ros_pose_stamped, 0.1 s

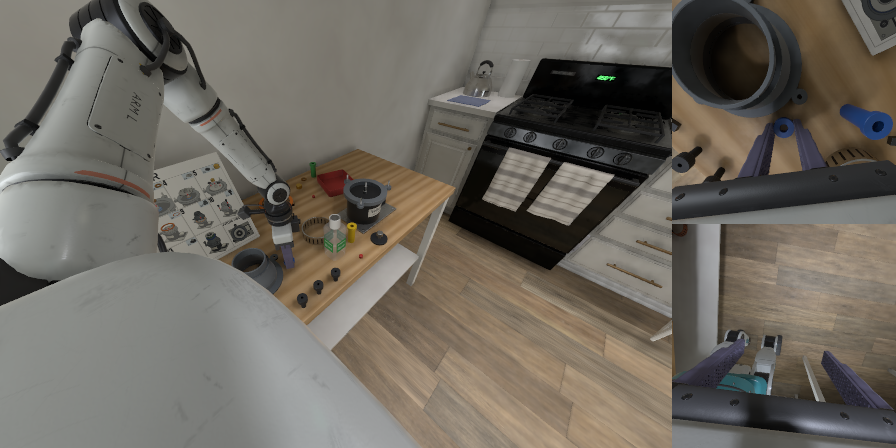R 313 -203 355, 0 0 -100, 0 -100 0, 128. L 342 476 17, 0 0 -100, 51 86 0, 32. Base. Head 45 42. Camera 129 59 564, 53 52 -67, 71 -71 0
right_pose: {position: {x: 0.3127, y: -0.2030, z: 0.3552}, orientation: {x: -1.000, y: 0.000, z: 0.000, w: 0.000}}
right_gripper: {position: 0.1280}
left_pose: {position: {x: 0.3421, y: 0.4756, z: 0.0170}, orientation: {x: 0.264, y: 0.965, z: 0.002, w: 0.001}}
left_gripper: {position: 0.0324}
base: {forward: 0.0000, left: 0.0000, turn_left: 0.000}
head: {pan: 0.783, tilt: 0.732}

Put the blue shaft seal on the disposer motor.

right_pose: {position: {x: 0.3125, y: -0.2031, z: 0.3552}, orientation: {x: -1.000, y: 0.000, z: 0.000, w: 0.000}}
left_pose: {position: {x: 0.3414, y: 0.4749, z: 0.0420}, orientation: {x: 0.264, y: 0.965, z: 0.002, w: 0.001}}
left_gripper: {position: 0.0228}
base: {forward: 0.0001, left: 0.0000, turn_left: 0.000}
